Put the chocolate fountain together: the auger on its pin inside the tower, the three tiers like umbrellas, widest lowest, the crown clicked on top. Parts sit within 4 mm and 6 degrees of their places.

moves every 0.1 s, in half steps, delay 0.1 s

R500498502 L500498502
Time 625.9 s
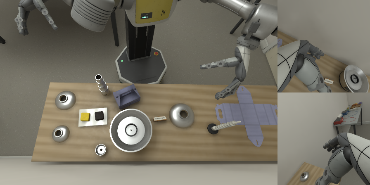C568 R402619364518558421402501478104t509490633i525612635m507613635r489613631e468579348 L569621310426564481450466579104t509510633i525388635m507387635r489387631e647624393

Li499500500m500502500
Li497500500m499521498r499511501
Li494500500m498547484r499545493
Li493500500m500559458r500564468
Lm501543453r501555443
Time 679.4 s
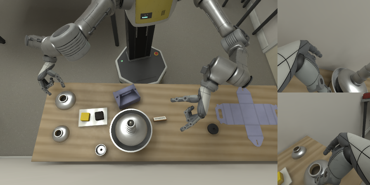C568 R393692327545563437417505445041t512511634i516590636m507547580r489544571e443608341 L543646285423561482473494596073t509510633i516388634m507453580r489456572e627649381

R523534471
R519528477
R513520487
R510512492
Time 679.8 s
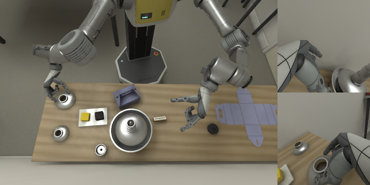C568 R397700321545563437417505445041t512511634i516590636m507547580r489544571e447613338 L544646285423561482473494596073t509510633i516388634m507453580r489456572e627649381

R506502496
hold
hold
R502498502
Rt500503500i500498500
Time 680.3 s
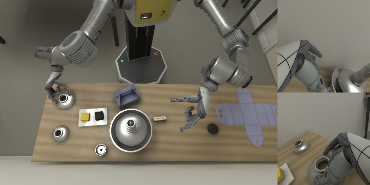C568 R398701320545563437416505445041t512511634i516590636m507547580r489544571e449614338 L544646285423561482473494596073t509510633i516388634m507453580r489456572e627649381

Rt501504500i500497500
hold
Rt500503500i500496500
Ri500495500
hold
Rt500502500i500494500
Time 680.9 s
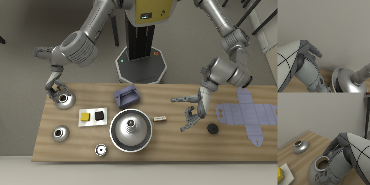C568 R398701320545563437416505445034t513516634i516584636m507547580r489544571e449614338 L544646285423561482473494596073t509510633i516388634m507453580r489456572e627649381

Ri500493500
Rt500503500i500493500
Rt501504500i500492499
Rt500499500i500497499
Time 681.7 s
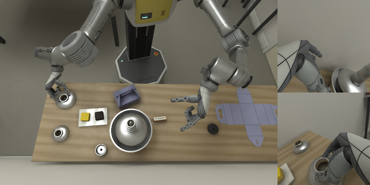C568 R398701320545563437416505445027t513517634i516575636m507547578r489544569e449614338 L543646285423561482473494596073t509510633i516388634m507453580r489456572e627649381

Rt502526495i504476493m500500497r500500497
Rt502525495m500500497r500500497
Rt502525495m500500497r500500497
Rt502525495m500500497r500501497
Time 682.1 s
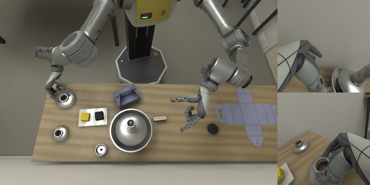C568 R398701320545563437416505445027t513518634i517575636m507547574r489544566e449614338 L544646285423561482473494596073t509510633i516388634m507453580r489456572e627649381

R500492502t502525495i502476493m500500497r500501497
R500482502t502525495m500500497r500501497
R506466500500498500500t502525495m500500497r500501497e512470503
R518444495500492500500t502525495m500501497e526454503
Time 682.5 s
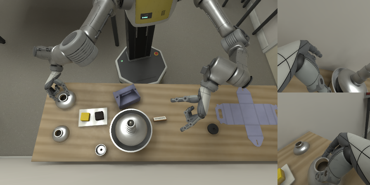C568 R398699320545563437417505445027t513518634i516575635m507547570r489545562e449613338 L543646285423561482473494596073t509510633i516388634m507453580r489456572e627649381

R533428486500488502500t502525495r500501499e540446506
R547418476500482502500t502525495r500501499e552440508
R558416469500476500500t502525495
R564416467500474498500t502525495
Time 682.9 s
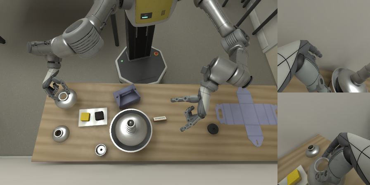C568 R406684316551564443423505437027t513518634i516575635m507548568r489546560e456601340 L544646285423561482473494596073t509510633i516388634m507453580r489456572e627649381

R564420467498472500500t502525495
R566422465498468500500t502525495
R568422463500466500500t502525495e549456520
R568422463500464498500t502525495
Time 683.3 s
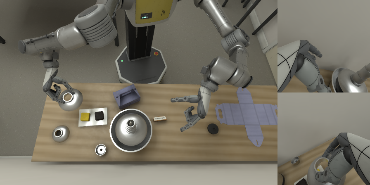C568 R420668309562564455438505422027t513518634i516575635m507548568r489546560e469590343 L544646285423561482473494596073t509510633i516388634m507453580r489456572e627649381

R568422465498464498500t502525494
R568422465498462500500t502525494
R568422467498462500500t502525495
R568420467500462500500t502524495
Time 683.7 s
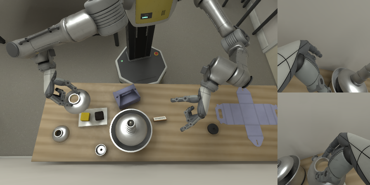C568 R435652301572564473462505408027t513518634i516575636m507548568r489546560e478582347 L543646285423561482473494596073t509510633i516388634m507453580r489456572e627649380

R570422465500464498500t502524495e527474519
R574426465500464498500t502524495e523476519
R576428466498464500500t502525495
R578430464498466500500t501525495
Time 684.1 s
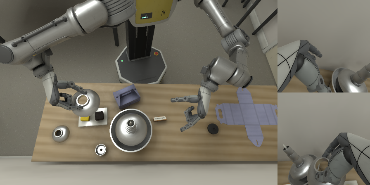C568 R450636294577564494488506401027t513518634i516575636m507548568r489546560e484576352 L544646285423561482473494596073t509510633i516388634m507453580r489456572e627649380

R580434462498468498500t501525495
R582436462498470498500t501524495
R584440462500474500500t501524495
R586446462500478500500t501525495
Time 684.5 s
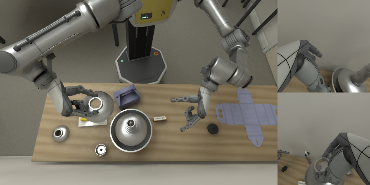C568 R467622287576564512512505401027t513518634i516575636m507548568r489546560e489573354 L544646285423561482473494596073t509510633i516388634m507453580r489456572e627649380

R586458462498480498500t501525495e512504501
R580472466498484498500t501525495e510508498
R570486469498490498500t501525495e514514495
R559500475t501525495e518518493
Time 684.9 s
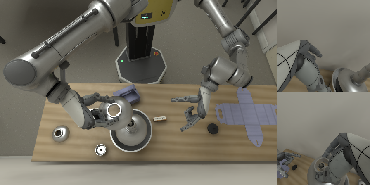C568 R484615279573564523526505403027t513518634i516575636m507548568r489546560e492574355 L544646285423561482473494596073t509510633i516388634m507453580r489456572e627649381

R547510480t501525495e518518493
R537518486t501525495
R522516491t501525495
R512512497t501525495
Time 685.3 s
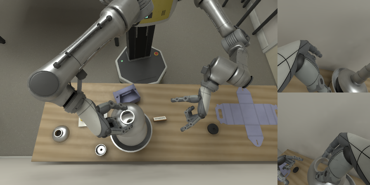C568 R494618274574563524526505404027t513518634i516575636m507548568r489546560e496576355 L544646285423561482473494596073t509510633i516388634m507453580r489456572e627649381

R506506500t501525495
Rt501525495
Rt501525495
R500498504t501525495
Rt501525495
Rt500525495
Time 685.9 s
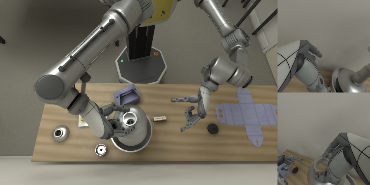C568 R495619274574563523526505404027t513518634i516575636m507548568r489546560e498578354 L544646285423561482473494596073t509510633i516388634m507453580r489456572e627649381

R502508502t500525495
R502520500t500525495
R502538500t500525495
R502550498502500502500t500525495
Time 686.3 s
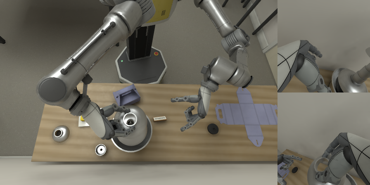C568 R495622273574563523526505404027t513518634i516575636m507548568r489546560e498579354 L544646285423561482473494596073t509510633i516388634m507453580r489456572e627649381

R502556500t500525495
R502556502500500500500t500525495e499530484
R500548504t500525495e497524488
R500538504t500525495
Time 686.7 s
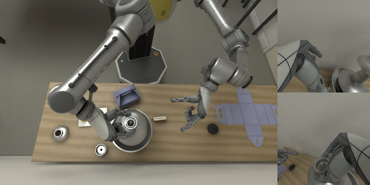C568 R496635273574563524526505404027t513518634i516575636m507548568r489546560e499584351 L544646285423561482473494596073t509510633i516388634m507453580r489456572e627649381

R500526504t500525495
R500516502t500525495
R500506502t500525495
Rt500525495
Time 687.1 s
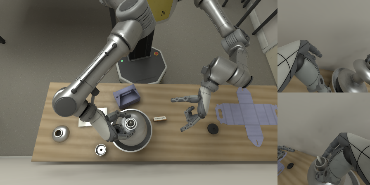C568 R496640273574563524526505404027t513518634i516575636m507548568r489546560e500587350 L544646285423561482473494596073t509510633i516388634m507453580r489456572e627649381

Rt500525495
Rt500525495
Rt500525495
Rt500525495
R502502502t500525495
R502506502t500525495
R500510504t500525495
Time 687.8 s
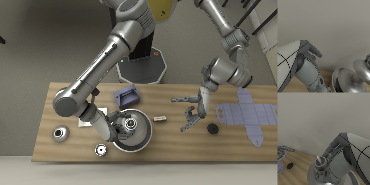C568 R496641273574563524526505404027t513518634i516575636m507548568r489546560e500588350 L544646285423561482473494596073t509510633i516388634m507453580r489456572e627649381

R500510504t499525495
R500508502t499525495
R500508502t499525495
R500508504t499525495
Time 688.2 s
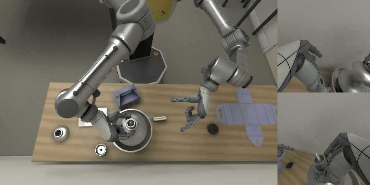C568 R496643273574563524526506404027t513518634i516575636m507548568r489546560e500589349 L544646285423561482473494596073t509510633i516388634m507453580r489456572e627649381

R500508504t499525495e504520492
R500506502t499525495e508526492
R502508502t499525495e506524492
R502510504t499525495
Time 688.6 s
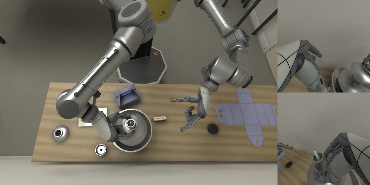C568 R496645273574564523526505404027t513518634i516575636m507548568r489546560e501592348 L544646285423561482473494596073t509510633i516388634m507453580r489456572e627649381

R500508502t499525495
R500508502t499525495
R500508502t499525495
R500508504t499525494
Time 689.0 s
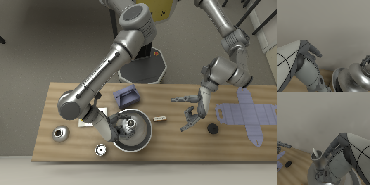C568 R496648273574563524526505404027t513518634i516575636m507548568r489546560e502594348 L544646285423561482473494596073t509510633i516388634m507453580r489456572e627649381

R500508504t499525495
R500508504t499525495
R500508502t499525495
R500508502t499525495
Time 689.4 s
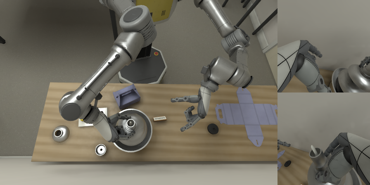C568 R496650273574563524526506404027t513518634i516575636m507548568r489546560e502595347 L544646285423561482473494596073t509510633i516388634m507453580r489456572e627649381

R500508502t499525495
R500508504t499525495
R502506504t499525495
Rt499525495
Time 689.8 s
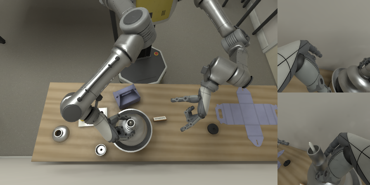C568 R496652273574563524526506404027t513518634i516575636m507548568r489546560e502596347 L544646285423561482473494596073t509510633i516388634m507453580r489456572e627649381

R500498502t498525494
R500498502t498525494
Rt498525495
Rt499516497i503484496
Rt500504500i501496500
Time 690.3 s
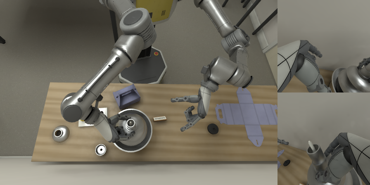C568 R496653273574563523526505404027t513518634i516575636m507548568r489546560e502597347 L544646285423561482473494596073t509510633i516388634m507453580r489456572e627649381

Rt500499500i500501500
hold
Rt500499500i499501500
hold
Rt500497500i500503500
Rt499494499i500509499m500499505r500498504
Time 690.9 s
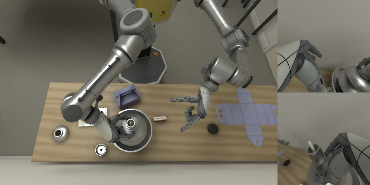C568 R496653273574563524526505404031t513515634i515578636m507548568r489546560e502597347 L544646285423561482473494596073t509510633i516388634m507453580r489456572e627649381

Rt499494500i501511500m500498508r500499506
Rt499497500i500508500m500498508r500499507
Rt500501500m500500507r500499506
Rt500503500m500501505r500499505
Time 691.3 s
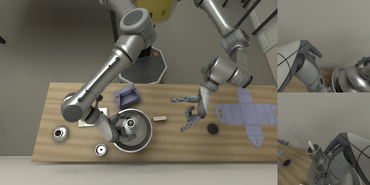C568 R496653273574563524526506404041t512510634i516588636m507546576r489545566e502597347 L544646285423561482473494596073t509510633i516388634m507453580r489456572e627649381

Rt500503500r500499504
hold
hold
R490496500t500501500
R476494495
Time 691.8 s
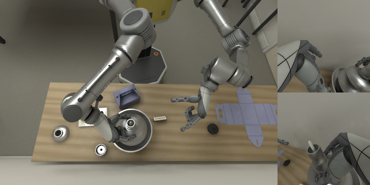C568 R496653273574563524526505404038t512513634i516588636m507547580r489544571e502597347 L544646285423561482473494596073t509510633i516388634m507453580r489456572e627649381

R460490490
R451490488
R434492491498508500500
R420498498498514500500t500499500i501499500e453500488
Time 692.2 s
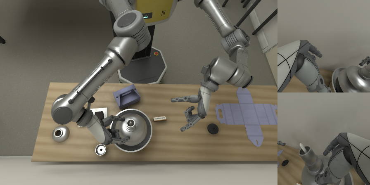C568 R488651271573564524526506404038t513513634i516588636m507547580r489544571e495597344 L544646285423561482473494596073t509510633i516388634m507453580r489456572e627649381

R405510509500522500500t499500500i501498500e453500488
R397520517500530500500t500507499i501492499m500500499r500500499e459504488
R395528519500534500500t500501500i500500499m500500501r500499500e464508490
R401530517500536500500t500504500i500496500m500499500r500500499
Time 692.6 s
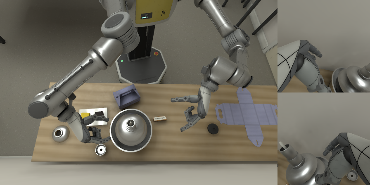C568 R469654271576563512511505401036t513514634i517586636m507547580r489544571e486597342 L544646285423561482473494596073t509510633i516388634m507453580r489456572e627649381

R405532517500538500500t499497500i499505500m500500501r500500501
R411534518498538500500
R415534518498538500500
R417534518500538500500i500501500e474512493
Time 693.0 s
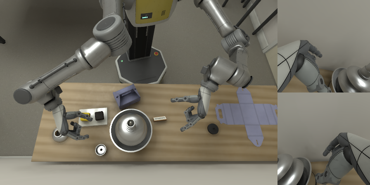C568 R448661273577563490484505401035t513515634i516587635m507547580r489543571e480599340 L544646285423561482473494596073t509510633i516388634m507453580r489456572e627649381

R417532520500538498500e472510495
R417534524500538498500e474512495
R415534524500538500500
R413534524500538500500
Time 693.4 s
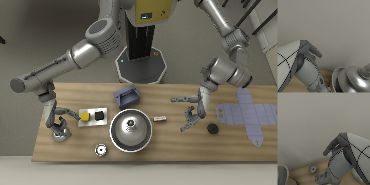C568 R430669276572562469457505410037t513514634i516588635m507547580r489544572e474600339 L543646285423561482473494596073t509510633i516388634m507453580r489456572e627649381

R407538526500538500500
R407540526500534500500e458530492
R413536522500528500500e456530494
R423532518498522500500e456530496
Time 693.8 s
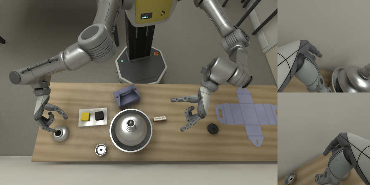C568 R410677280562561451435506424037t513514634i516588635m507547580r489544572e466605338 L544646285423561482473494596073t509510633i516388634m507453580r489456572e627649381

R435528517500516502500e456528498
R443524513e460530498
R455520510500504502500e464530498
R466518506
